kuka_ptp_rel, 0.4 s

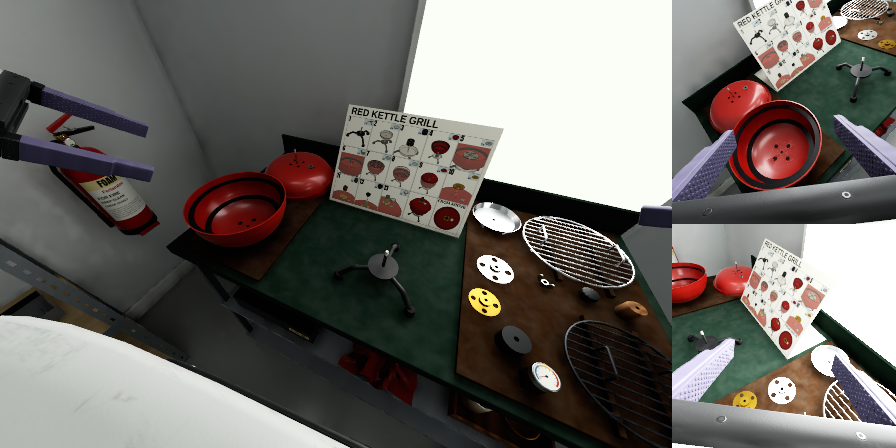R joints 32 63 5 103 -77 81 -22, 510 -321 308, 55 65 -52, 73 -68 -7, 128. L joints -17 65 69 110 -72 98 -32, 368 451 321, 64 -45 -62, -65 -75 -11, 128. Torso joints 370. Base. Camera 146 27 500, 66 23 -72, 33 -94 0

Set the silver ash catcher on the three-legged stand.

R: PTP_REL {A1 12.22, A2 -4.85, A3 -21.64, A4 -7.01, A5 -7.27, A6 -4.28, A7 -9.91}
L: PTP_REL {A1 0.01, A2 0.05, A3 0.02, A4 -0.01, A5 0.03, A6 0.02, A7 0.03}
